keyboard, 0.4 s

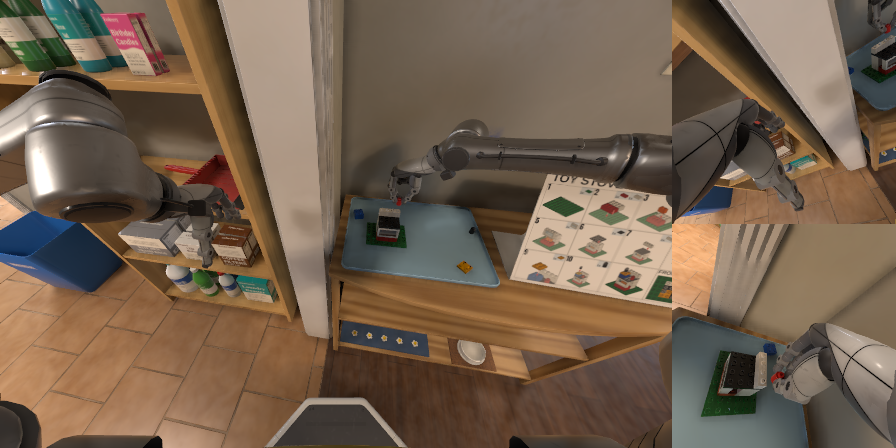R 195 430 536, 0 100 1, -84 0 54, 5, tips 16 38 134, 27 61 136, 6 56 134, -11 47 60. L -225 332 296, 0 100 0, 0 0 -100, 104, tips 9 10 133, 25 -112 135, 6 -113 135, -11 -113 131. Base. Camera 562, 0 71 70, 100 0 0

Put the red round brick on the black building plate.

R> a5 f3 s38 q21 x5
